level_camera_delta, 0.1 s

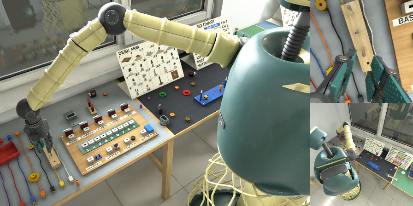R -496 903 724, -1 100 0, 100 1 4, 28. Base. Camera 1017, 0 66 75, 100 0 0

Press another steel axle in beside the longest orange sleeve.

R500500500500500500500 B500500500
